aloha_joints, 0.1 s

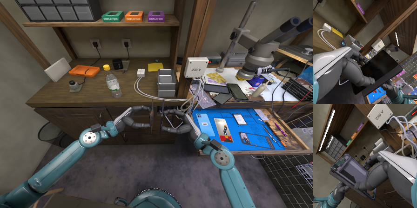R joints 3 12 -19 125 66 -34 38, 428 5 223, 0 100 0, 100 0 0, 57, tips 14 10 124, 21 80 125, 4 83 126. L joints 3 37 -18 126 92 -21 30, 431 76 223, 1 -100 -1, -100 -1 0, 54, tips 14 -12 125, 21 -78 125, 4 -82 125. Torso joints 197. Base. Camera 194 11 585, 65 9 -75, 14 -99 0
[0.055, 0.640, -0.314, 2.197, 1.603, -0.368, 0.529, 0.56, 0.014, -0.012, 0.125, 0.021, -0.078, 0.125, 0.004, -0.082, 0.125, 0.048, 0.218, -0.333, 2.182, 1.155, -0.600, 0.660, 0.60, 0.014, 0.010, 0.124, 0.021, 0.080, 0.125, 0.004, 0.083, 0.126, 0.197, 0.000, 0.000, 0.000]

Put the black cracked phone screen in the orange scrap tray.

[0.057, 0.640, -0.316, 2.197, 1.599, -0.368, 0.532, 0.41, 0.017, -0.039, 0.119, 0.020, -0.063, 0.123, 0.004, -0.073, 0.124, 0.049, 0.219, -0.332, 2.181, 1.157, -0.600, 0.659, 0.44, 0.017, 0.036, 0.120, 0.020, 0.065, 0.123, 0.004, 0.072, 0.123, 0.197, 0.003, 0.065, -0.053]
